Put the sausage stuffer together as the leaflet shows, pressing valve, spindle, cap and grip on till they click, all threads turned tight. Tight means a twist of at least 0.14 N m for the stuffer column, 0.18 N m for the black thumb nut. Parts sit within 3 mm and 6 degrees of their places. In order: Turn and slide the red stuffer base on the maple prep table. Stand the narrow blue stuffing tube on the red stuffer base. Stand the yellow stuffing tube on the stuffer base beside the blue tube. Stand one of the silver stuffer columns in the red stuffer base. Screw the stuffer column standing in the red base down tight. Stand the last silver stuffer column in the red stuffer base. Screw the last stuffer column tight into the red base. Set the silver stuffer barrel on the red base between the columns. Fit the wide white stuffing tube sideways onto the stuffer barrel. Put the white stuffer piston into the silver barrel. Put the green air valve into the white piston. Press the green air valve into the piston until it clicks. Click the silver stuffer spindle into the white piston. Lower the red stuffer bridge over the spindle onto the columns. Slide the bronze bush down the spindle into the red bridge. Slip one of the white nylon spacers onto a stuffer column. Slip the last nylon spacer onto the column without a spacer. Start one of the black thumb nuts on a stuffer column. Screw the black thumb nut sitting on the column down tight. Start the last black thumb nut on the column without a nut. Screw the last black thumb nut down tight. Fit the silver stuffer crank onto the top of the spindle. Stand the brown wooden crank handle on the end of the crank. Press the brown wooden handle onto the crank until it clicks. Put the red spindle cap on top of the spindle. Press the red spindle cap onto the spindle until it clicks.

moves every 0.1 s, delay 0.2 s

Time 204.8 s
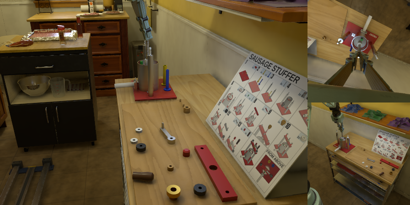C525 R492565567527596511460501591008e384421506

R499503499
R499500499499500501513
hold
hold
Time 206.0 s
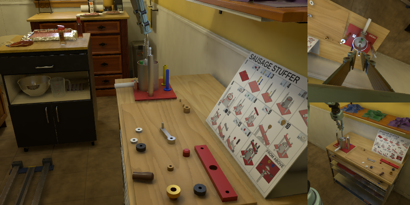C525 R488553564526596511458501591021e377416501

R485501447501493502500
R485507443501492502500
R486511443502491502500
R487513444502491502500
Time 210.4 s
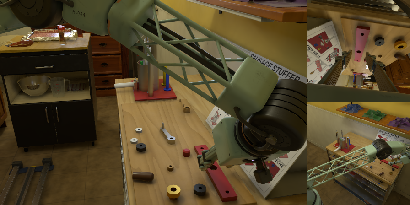C525 R540619404489574566401500485060e449512393

R499507507500500499460
R500503503499500499460
R500501501499500500460
R500500501500500500460
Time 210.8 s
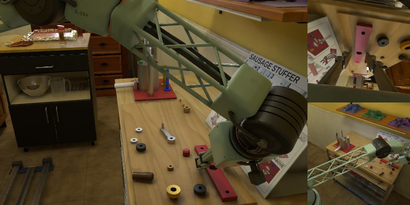C525 R540623407490575566401500485052e450511395

R500500500500500500460
R500500500500500500490
R500498500500500500490
R500488500500500500490
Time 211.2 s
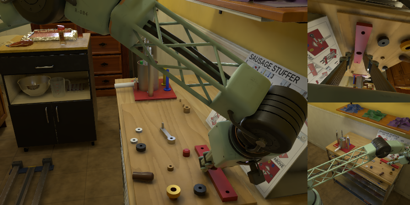C525 R540623407490575566401500485038e450511395

R498475500
R493456498
R487443497
R481436496
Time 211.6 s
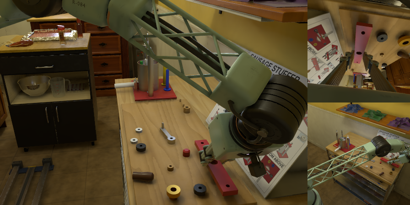C525 R538613407490574566401500485038e447503395

R478436497
R475438503
R474441513
R475449529
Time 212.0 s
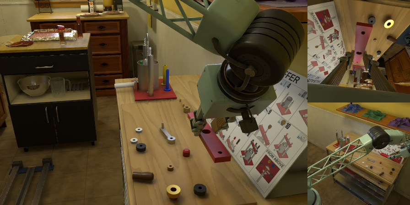C525 R530587407492575566401501486038e437480397

R477457542
R479467553
R481475558
R484481562
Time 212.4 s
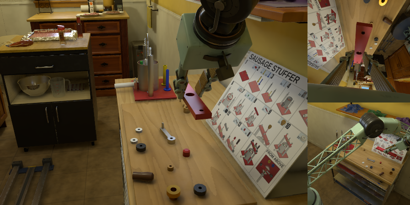C525 R519567426491575566401501486038e427458409

R486485563501500501500
R486487564
R486489565
R487489565
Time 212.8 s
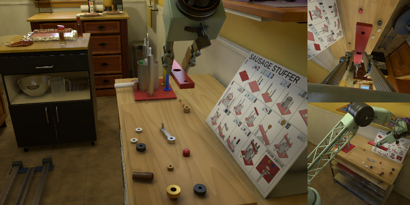C525 R514562450491575566401501486038e421445424

R487490565
R487489565
R487489565
R487489564
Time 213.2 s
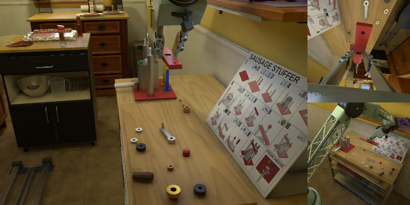C525 R509558477491575566401500486038e415436439

R487489565
R487490565501501501500
R487490565
R487489564
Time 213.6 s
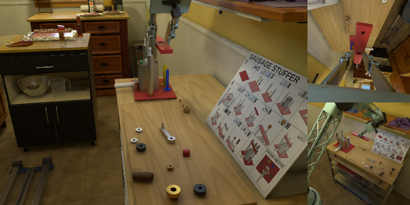C525 R503553508491575565401500486038e410430453

R487489565
R487490565
R487491565
R487493566
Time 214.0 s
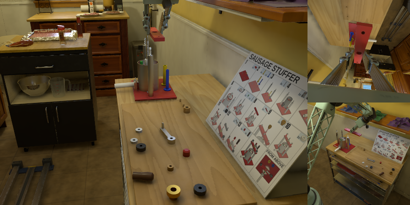C525 R498549535491575565401500486038e405427467

R487497565
R488506558
R490515547
R494520529
